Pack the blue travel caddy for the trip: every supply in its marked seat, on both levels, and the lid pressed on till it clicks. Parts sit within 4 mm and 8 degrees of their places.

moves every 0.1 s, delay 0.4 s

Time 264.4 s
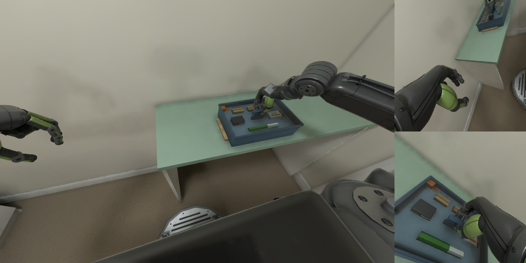C552 R565593353502600501480499598011t515534624i523560625m506560625r490543556l478542551e627551278 L411565291500600500452500412037t515479624i524427625m506427625r490460566l478461560e368548208 E485552

R501512500
R501514500
Ri497484494m497484493
hold
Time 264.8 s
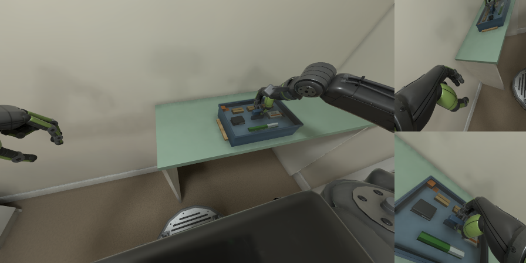C552 R565593353501600502480499598010t514535624i522560625m505560624r490543556l478542551e627551279 L411565291500600501452501412037t515479624i524427625m506427625r490460566l478461560e368548208 E485552

R499508500
R500503500
R500499500
R500495500
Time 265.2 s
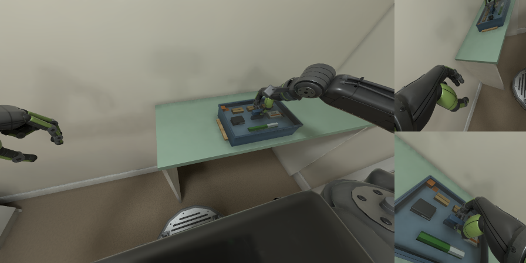C552 R565594354501600502480498598009t515535624i524559624m509559624r490543556l478542551e627551279 L411565291500600501452501412037t515479624i524427625m506427625r490460566l478461560e368548209 E485552

R499495500
R499495500
hold
hold
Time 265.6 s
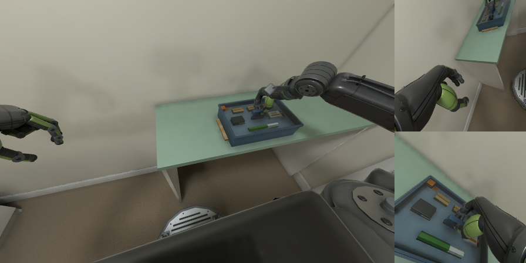C552 R565593353502600500480500598010t516535624i524559625m509560625r490543556l478542551e626551278 L411565291500600500452500413037t515479624i524427625m506427625r490460566l478461560e368548208 E485552

hold
R499496500
R499498500t503527489i498488495m497488494
Rt501510497i499496498m499496498
R500499500t500499500i500501500m501501500
R500499500t500497500i500503500m501503500
R500497499t500497500i500504501m501504500
R500489499i500503500
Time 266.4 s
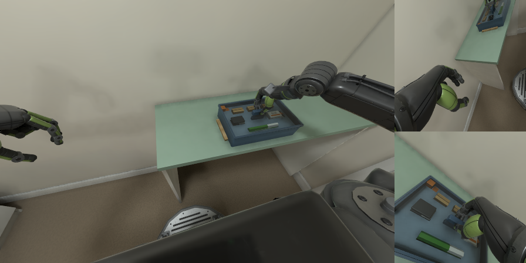C552 R565593353502600501480500598010t515534624i524559625m508559625r490543556l478542551e626551278 L411565290500600500452500412037t515479624i524427625m506427625r490460566l478461560e368548208 E485552

R500480500t500498500i500501500m500502500
R500469500m499501500r500500503l500498504
R501461500t500499500m498500500r500497506l500499503
R512460501m498500500r500499504l501498506
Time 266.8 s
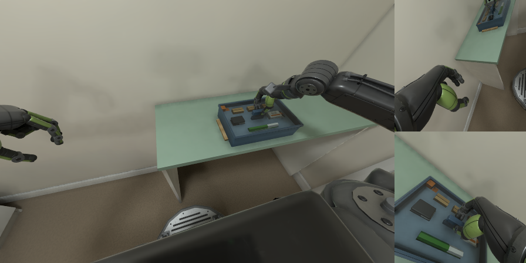C552 R565592353502600501480500598017t515531624i524563625m509563625r490543556l478542551e626551278 L411565291500600500452500412037t515479624i524427625m506427625r490460566l478461560e368548208 E485552

R525464503t500494500i500507500m498506500r500498506l501499504
R537474504t500482500i500519500m499518500r500499505l501499504
R545484504t500481500i500520500m499519500r500498503
R549492505r500500502l500500502
